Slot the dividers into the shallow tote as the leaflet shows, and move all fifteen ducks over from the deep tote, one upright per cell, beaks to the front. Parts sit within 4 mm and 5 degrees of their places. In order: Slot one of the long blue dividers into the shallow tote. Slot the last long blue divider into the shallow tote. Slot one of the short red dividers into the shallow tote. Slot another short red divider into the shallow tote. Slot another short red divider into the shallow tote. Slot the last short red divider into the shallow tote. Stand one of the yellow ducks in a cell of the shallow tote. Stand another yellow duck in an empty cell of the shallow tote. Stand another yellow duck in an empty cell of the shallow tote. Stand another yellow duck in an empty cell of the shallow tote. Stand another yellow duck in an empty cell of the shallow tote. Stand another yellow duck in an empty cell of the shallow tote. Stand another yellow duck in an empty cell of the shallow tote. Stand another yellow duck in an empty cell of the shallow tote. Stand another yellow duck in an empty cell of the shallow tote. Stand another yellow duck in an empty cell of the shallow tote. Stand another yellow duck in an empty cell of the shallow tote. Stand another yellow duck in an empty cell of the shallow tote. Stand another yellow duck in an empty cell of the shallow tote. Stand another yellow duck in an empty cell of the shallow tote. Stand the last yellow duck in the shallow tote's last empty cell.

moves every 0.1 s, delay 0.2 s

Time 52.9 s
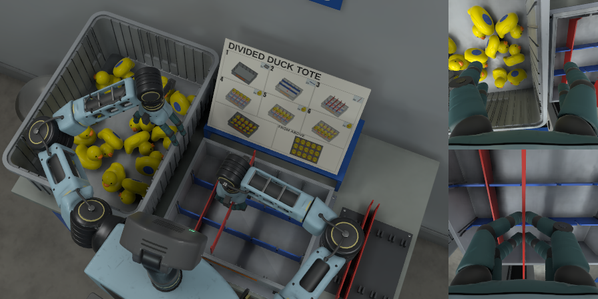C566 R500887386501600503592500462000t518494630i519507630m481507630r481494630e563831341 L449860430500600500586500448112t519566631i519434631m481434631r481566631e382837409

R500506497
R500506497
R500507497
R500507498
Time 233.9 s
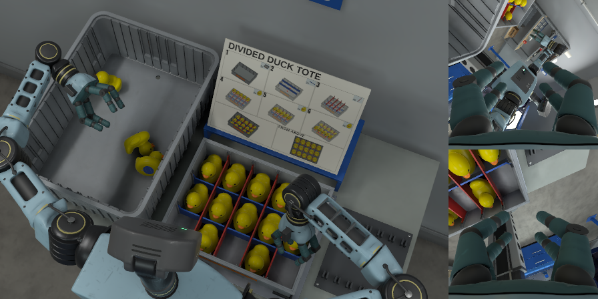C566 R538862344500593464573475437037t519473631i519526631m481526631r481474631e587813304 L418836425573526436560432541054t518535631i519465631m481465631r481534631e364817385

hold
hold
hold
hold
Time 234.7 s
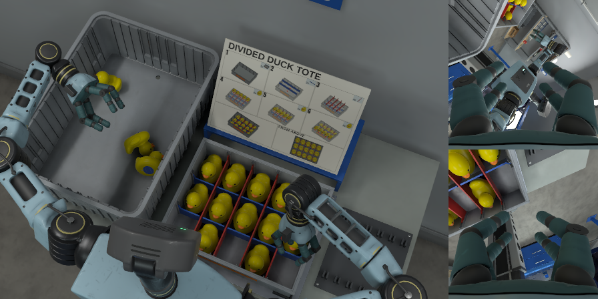C566 R539862343500593464574476437037t519473631i519526631m481526631r481474631e587813304 L419836425572527437561431540054t518535631i519465631m481465631r481534631e365817385

L497541512535511506500
L497552515543517509500
L496559517548522512500
L495563518549527514500
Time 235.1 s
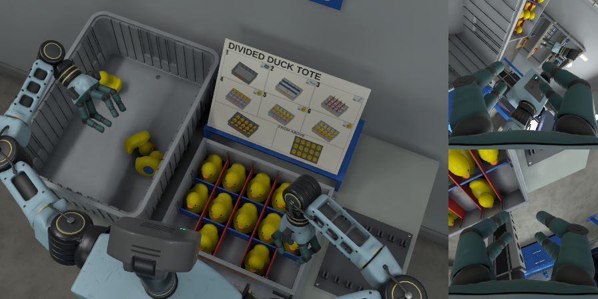C566 R539862343500593464574476437037t519473631i519526631m481526631r481474631e587813304 L418847428566547442565426513053t518535631i519465631m481465631r481535631e366818386

L495565519548531516500
L495565519544535519500
L496565518541537521500
L497562514535535522500e503506502
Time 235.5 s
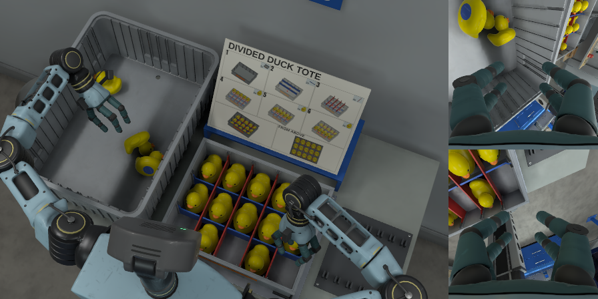C566 R539862343500593464574476437037t519473631i519526631m481526631r481474631e587813304 L416870436540583462569445452053t518535631i519465631m481465631r481535631e366820385

L499557509529531520500
L500545504519522515500
L501533500511513509500
L501519499
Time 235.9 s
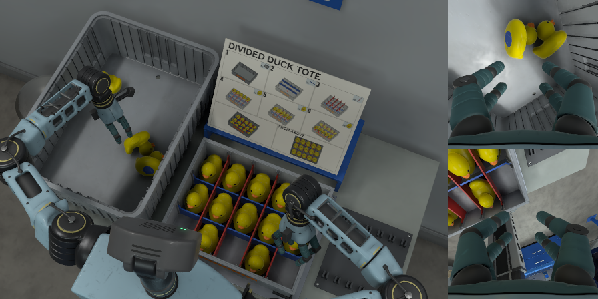C566 R539862343500593464574476437037t519473631i519526631m481526631r481474631e587813304 L415894442506599491546490412053t518535631i519465631m481465631r481535631e367822386

hold
hold
hold
L500499498
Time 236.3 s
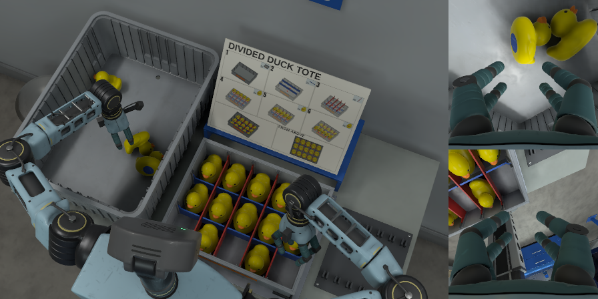C566 R539862343500593464574476437037t519473631i519526631m481526631r481474631e587813304 L415898442502600495542495409053t518535631i519465631m481465631r481535631e368824386

hold
L501503499499499501500
L501509499499499502500
L502519499498498504500
L502529498498497505500
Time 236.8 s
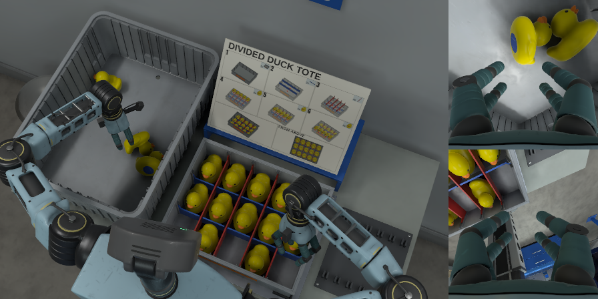C566 R539862343500593464574476437037t519473631i519526631m481526631r481474631e587813304 L415901442501600494543495410053t518535631i519465631m481465631r481535631e368824386

L502532498498498504500
L501528497
L500521497
L499514497
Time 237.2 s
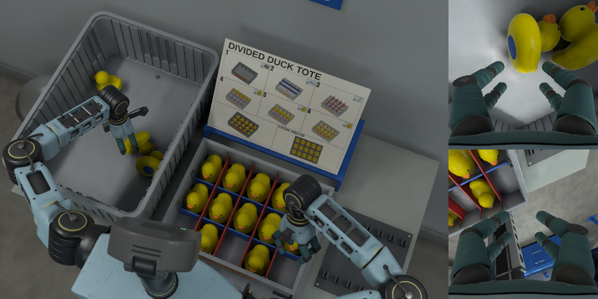C566 R539862343500593464574476437037t519473631i519526631m481526631r481474631e587813304 L416911441497600492545494411053t518535631i519465631m481465631r481535631e373829388

L499508498
hold
hold
L500500499
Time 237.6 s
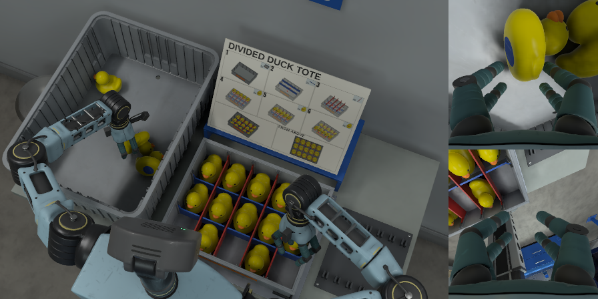C566 R539862343500593464574476437037t519473631i519526631m481526631r481474631e587813304 L415914441497600492545495411053t518535631i519465631m481465631r481535631e374830388

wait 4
L500499500
hold
hold
hold
R497499504500505501500t500494500i500507500m500507500r500493500 Lt500494500i500506500m500506500r500494500
R493497510499510502500t500492500i500509500m500509500r500491500 L500500499t500488500i500512500m500512500r500488500
